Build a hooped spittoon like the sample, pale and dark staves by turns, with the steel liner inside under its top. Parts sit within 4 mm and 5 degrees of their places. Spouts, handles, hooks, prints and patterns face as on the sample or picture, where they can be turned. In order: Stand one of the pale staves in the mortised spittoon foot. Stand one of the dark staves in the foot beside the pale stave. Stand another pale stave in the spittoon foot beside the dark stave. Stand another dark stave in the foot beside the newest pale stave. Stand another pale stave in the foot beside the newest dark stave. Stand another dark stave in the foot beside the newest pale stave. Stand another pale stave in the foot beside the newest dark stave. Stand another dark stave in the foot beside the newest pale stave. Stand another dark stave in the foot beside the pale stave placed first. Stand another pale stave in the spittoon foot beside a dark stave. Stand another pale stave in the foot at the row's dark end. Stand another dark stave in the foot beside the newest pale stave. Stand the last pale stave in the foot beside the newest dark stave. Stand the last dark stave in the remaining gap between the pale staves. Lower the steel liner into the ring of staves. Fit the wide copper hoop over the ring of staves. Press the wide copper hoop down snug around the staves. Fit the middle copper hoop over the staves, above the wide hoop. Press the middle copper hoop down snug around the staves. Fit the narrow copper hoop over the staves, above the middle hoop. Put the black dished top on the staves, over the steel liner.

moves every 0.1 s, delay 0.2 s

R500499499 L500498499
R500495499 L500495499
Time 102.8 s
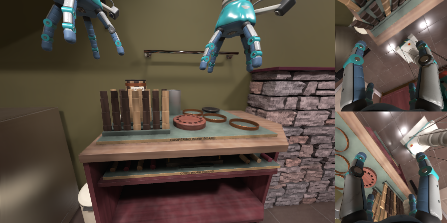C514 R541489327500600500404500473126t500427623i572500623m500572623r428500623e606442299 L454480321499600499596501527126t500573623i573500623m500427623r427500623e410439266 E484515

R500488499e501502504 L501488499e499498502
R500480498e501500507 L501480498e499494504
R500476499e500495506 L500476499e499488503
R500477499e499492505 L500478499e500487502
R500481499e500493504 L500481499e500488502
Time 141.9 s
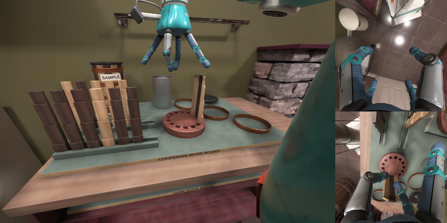C525 R500505332495600503528499596020t500483623i595500610m500517623r410500614e572462347 L396492203500600500596500471102t500558623i558500623m500442623r442500623e395448131 E454526

R468505474500477511500
R476505481499483508500i502500498r497500497
R482504486499487506500r497500497
R487503491499491504500i502500498r497500497
R492502494499494503500
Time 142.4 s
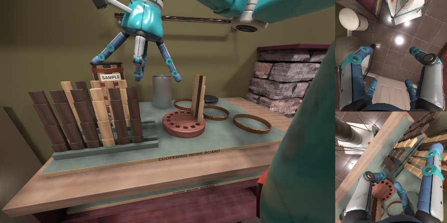C525 R483508319477597498488499599021t500483623i593500611m500517623r407500611e559470349 L396492203500600500596500471102t500558623i558500623m500442623r442500623e395448131 E454526

R496501497i502500498
Ri502500498
hold
Ri505500496
R501500500
R501503500
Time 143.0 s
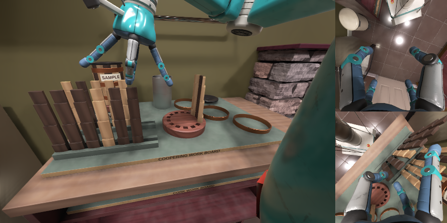C525 R480509318475597496483500599021t500483623i591500613m500517623r407500611e558471349 L396492203500600500596500471102t500558623i558500623m500442623r442500623e395448131 E454526

R501506500
R501510499501500501500
R500513499502500501500t500504500m500497500
R500512500t500505500m500496500
R500508500m500496500
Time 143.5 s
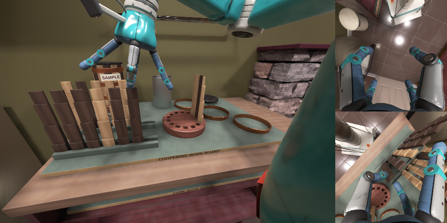C525 R480513318474597497483499599020t500483623i596500609m500517623r407500611e558474349 L396492203500600500596500471102t500558623i558500623m500442623r442500623e395448131 E454526

R501504500t500505500m500496500
Rt500505500m500496500
Rt500505500m500495500
Rt500505500m500495500
Rt500501499m500498499
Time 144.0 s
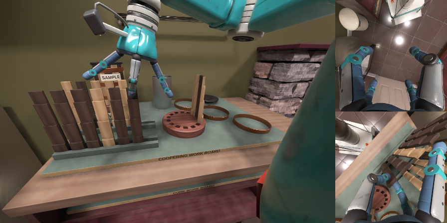C525 R480517318474597498483498599007t500491623i596500609m500511623r407500611e559475349 L396492203500600500596500471102t500558623i558500623m500442623r442500623e395448131 E454526

R500497500t500509494i499500501m500487491r499500499
R500492500t500517488i497500503m500475482r501500501
R501485500500502500500t500522484i494500505m500470476r504500503
R503478501501506500500t500521485i493500505m500471477r505500504e500485500
R506475504501512500500i494500504r505500504e504482500
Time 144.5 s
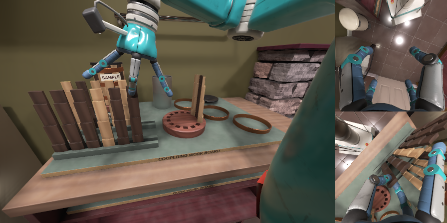C525 R480515318474597497484498599002t500493622i594500611m500509622r408500612e559473349 L396492203500600500596500471102t500558623i558500623m500442623r442500623e395448131 E454526

R510480509500523500500i495500504r505500504e509484499
R514488512500534499500t500520485i494500504
R516493514500540499500
R516496515500543500500
R516498515500544500500i497500502
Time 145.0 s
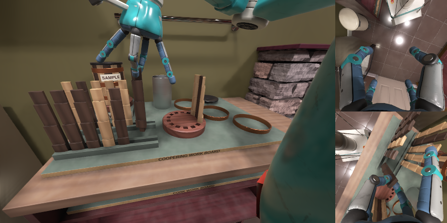C525 R485506323476597509525497597002t500493622i585500617m500509622r415500617e562466349 L396492203500600500596500471102t500558623i558500623m500442623r442500623e395448131 E454526

R517499516500545499500i497500502
R517500516500545499500
R516500516500545500500
R516499516500545500500i500500499
R516499516500545499500
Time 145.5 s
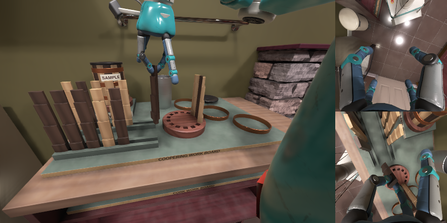C525 R494505332490597524588497548002t500493622i580500620m500509622r415500618e565464348 L396492203500600500596500471102t500558623i558500623m500442623r442500623e395448131 E454526

R516499517501545499500i499500500e502488498
R516499517501545499500i496500502e507485498
R517498516500545500500
R517498517500544500500e508494498
R516500517500544499500e508492498
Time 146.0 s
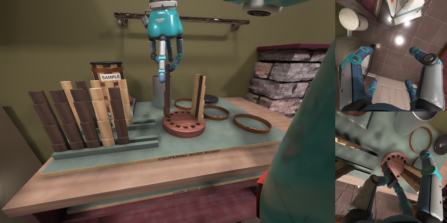C525 R504505341511597523594497467002t500493622i578500621m500509622r415500618e567459348 L396492203500600500596500471102t500558623i558500623m500442623r442500623e395448131 E454526

R516499517500545500500e508493497
R516499517500544500500e510496497
R517499517500544500500
R517499517500544500500
R518500517500544499500
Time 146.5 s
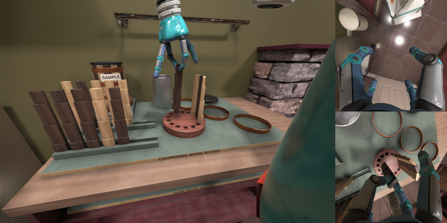C525 R513505350525597507539497408002t500494622i576500622m500509622r415500618e572456346 L396492203500600500596500471102t500558623i558500623m500442623r442500623e395448131 E454526

R518502516500542499500
R517504514500538500500
R513504509500528500500
R509502505501518500500
R504501502501508500500
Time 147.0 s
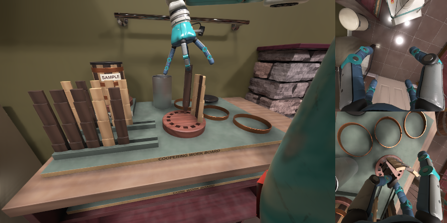C525 R522507358523597487464496407002t500494622i576500622m500509622r415500618e579456344 L396492203500600500596500471102t500558623i558500623m500442623r442500623e395448131 E454526

R502499500500502500500
hold
R500498500500500500500
hold
hold
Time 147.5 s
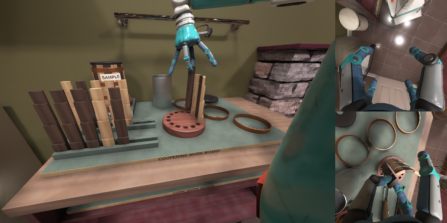C525 R524508358521597485454496411002t500494622i576500622m500509622r415500618e580456344 L396492203500600500596500471102t500558623i558500623m500442623r442500623e395448131 E454526

hold
R501501496501499499500
R501503494
R500504496501499499500
R500503499
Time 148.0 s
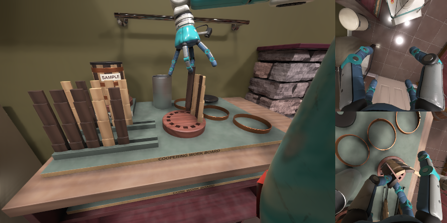C525 R524508357522597486455498411002t500494622i576500622m500509622r415500618e580457344 L396492203500600500596500471102t500558623i558500623m500442623r442500623e395448131 E454526

R501503499
R501504499
R501506499
R500507499
R501506500
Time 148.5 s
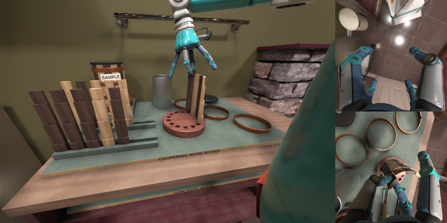C525 R523511357523597487455498411001t500494622i576500622m500509622r415500618e580457344 L396492203500600500596500471102t500558623i558500623m500442623r442500623e395448131 E454526

hold
hold
R501507500
R501511500
R502514500
R503516500
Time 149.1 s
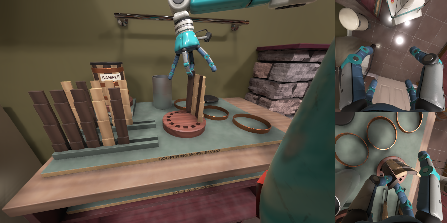C525 R523512357522597487455498411001t500494621i576500622m500509622r415500618e580458344 L396492203500600500596500471102t500558623i558500623m500442623r442500623e395448131 E454526

R503517500
R503516500
R502513500
hold
hold
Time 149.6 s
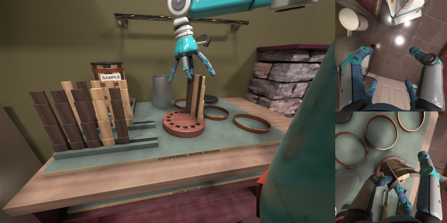C525 R523515357522597488455499411001t500494621i576500622m500509621r415500618e580459345 L396492203500600500596500471102t500558623i558500623m500442623r442500623e395448132 E454526

R502505500t500514491m500477485
R501499501t500505497m500491496
R501499501t500499500m500501500
R501499500t500498500m500502500
R501494499t500497499m500502499
R500487499t500497499m500503499
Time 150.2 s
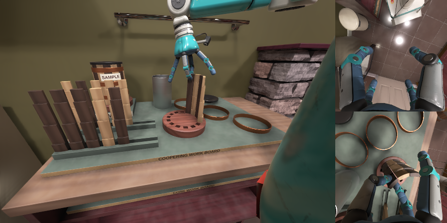C525 R523514357523596487455498411005t500492622i576500622m500511622r415500618e580459344 L396492203500600500596500471102t500558623i558500623m500442623r442500623e395448131 E454526

R498479499501499502500m500503500
R495474498502498503500t500496501i505500498r497500498
R487477495502496505500t500496501i512500493m500502501r494500496
R478484493503493507500t500495502i514500491m500502502
R465492489504488509500i513500491m500502501r496500497e485496504
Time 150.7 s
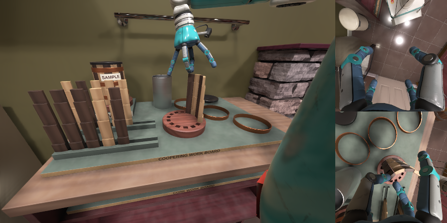C525 R522506357520597489457499410013t500488621i579500621m500514621r414500617e579456344 L396492203500600500596500471102t500558623i558500623m500442623r442500623e395448131 E454526

R455497485504485511500i510500493m500502501r497500497e479499506
R447502483504483513500i506500495r497500497e473506508
R443505482503481515500t500499500i503500497r496500497
R443506482502481515500i502500498
R447506483501483514500i502500498
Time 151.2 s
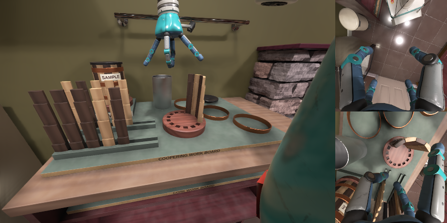C525 R498504350502600499482499402019t500484623i594500610m500516623r411500614e567457347 L396492203500600500596500471102t500558623i558500623m500442623r442500623e395448131 E454526

R455506486500485513500i502500498r497500497
R464506489500488511500i502500498r497500497
R474504492500491508500i502500498r497500497
R481502493500494505500i502500498r498500498
R486502495500495504500i504500496r496500496
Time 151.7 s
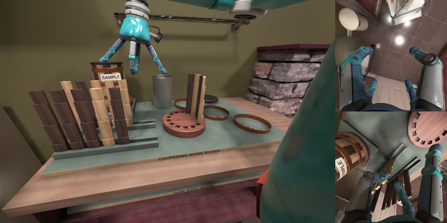C525 R473508343480598498510500401020t500483623i592500612m500517623r408500612e554463349 L396492203500600500596500471102t500558623i558500623m500442623r442500623e395448131 E454526

R490502497500497503500
R495500498499499502500
hold
hold
hold
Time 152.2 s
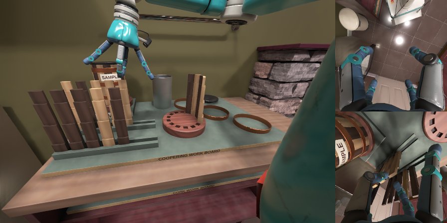C525 R467509341475597495517500401020t500483623i592500612m500517623r408500612e551465349 L396492203500600500596500471102t500558623i558500623m500442623r442500623e395448131 E454526

R501503500
R500507499
R500511498499501500500
R499512499t500503500m500496500
R499511499499501500500t500504500m500495500
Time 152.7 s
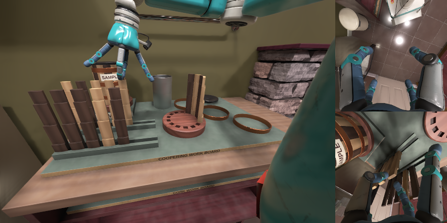C525 R467512341474597495516499401020t500483623i592500612m500517623r408500612e551466349 L396492203500600500596500471102t500558623i558500623m500442623r442500623e395448131 E454526

R500508499499501500500t500504500m500495500
R501504499t500504500m500495500
Rt500504500m500495500
Rt500504500m500495500
Rt500504500m500494499
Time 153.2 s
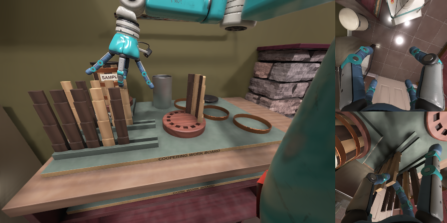C525 R466516341474596494515498401008t500489623i592500612m500510623r408500612e551469349 L396492203500600500596500471102t500558623i558500623m500442623r442500623e395448131 E454526

Rt500501500m500497499
Rt500509495i503500498m500486491r497500498
R500493500t500517488i501500500m500475481r499500500
R501486500500499500500t500522484i497500502m500469474r503500502
R503478500500496500500i494500505m500471475r506500505
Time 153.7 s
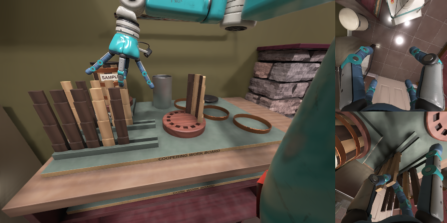C525 R466515341475597494515498401002t500491623i594500611m500507623r406500611e551468349 L396492203500600500596500471102t500558623i558500623m500442623r442500623e395448131 E454526

R506475502500490500500i494500504m500470475r506500504
R512479505500479500500i497500502r503500502
R519487507500470500500i498500501r502500501
R523493509500463500500i496500502r504500503
R524497509500459500500
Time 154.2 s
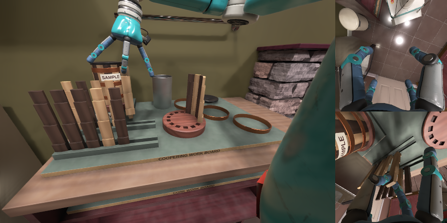C525 R471505343478597487543498410001t500492622i586500617m500507623r414500617e554465349 L396492203500600500596500471102t500558623i558500623m500442623r442500623e395448131 E454526

R524498509500457500500i495500503
R524499509500457500500i495500503r499500499
R524499509500458500500
R525499509500457500500
R525499508500457500500
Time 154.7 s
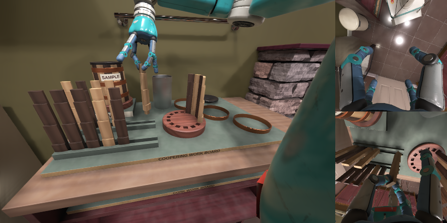C525 R485505348494597475594497466001t500492622i579500621m500507623r418500619e558466349 L396492203500600500596500471102t500558623i558500623m500442623r442500623e395448131 E454526

R524499508501457500500e505494499
R524499509501457500500e506488499 Le501497500
R524499508500457500500e508485498
R525499508500457500500e509487498
R525500508500457500500e513488497
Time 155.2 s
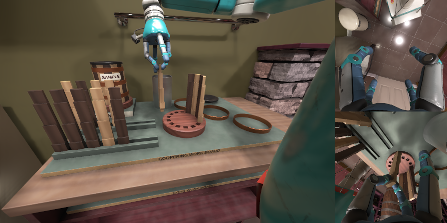C525 R498505352514597478590497544001t500492622i578500621m500507623r419500620e560462349 L396492203500600500596500471102t500558623i558500623m500442623r442500623e395447131 E454526

R524500508500457500500e513489497
R524500507500458500500e516494497
R523501507500460500500e518498497
R521503506500464500500e519497496
R516504504500474500500
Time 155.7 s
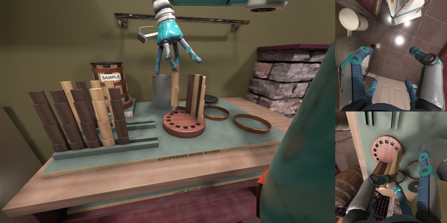C525 R512506357526597495533496594001t500492622i578500621m500507623r419500620e568458347 L396492203500600500596500471102t500558623i558500623m500442623r442500623e395447131 E454526

R510502502500484500500
R504500501500492500500
hold
R500499500
hold
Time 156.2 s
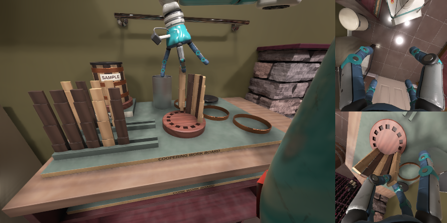C525 R516508358526596502505496600001t500492622i578500621m500507623r419500620e573457346 L396492203500600500596500471102t500558623i558500623m500442623r442500623e395447131 E454526

hold
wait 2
R505500499500499502500
R509502498500499504500
R508503498
R503503499
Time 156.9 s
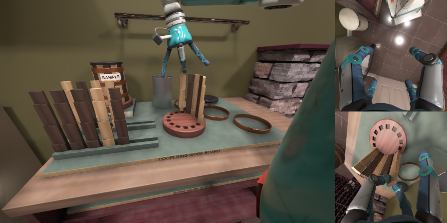C525 R518509358524597502505496600001t500492622i578500621m500507623r419500620e576457345 L396492203500600500596500471102t500558623i558500623m500442623r442500623e395447131 E454526

R500503500
R500504500
R501505500
R501507500
R500507500
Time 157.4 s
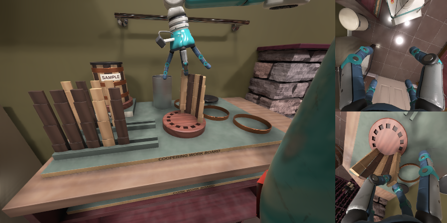C525 R519511358523597503505496600001t500492622i578500621m500507622r419500620e577458345 L396492203500600500596500471102t500558623i558500623m500442623r442500623e395447131 E454526

hold
hold
hold
R502507500
R502510500
R502513500
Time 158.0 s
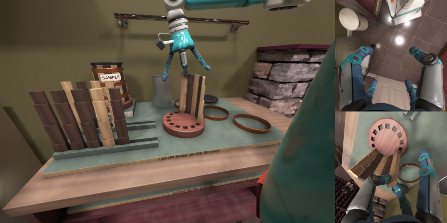C525 R518512359523597503505496600001t500492622i578500621m500507622r419500620e577458345 L396492203500600500596500471102t500558623i558500623m500442623r442500623e395447131 E454526

R502516500
R502517500
R502516500
hold
hold
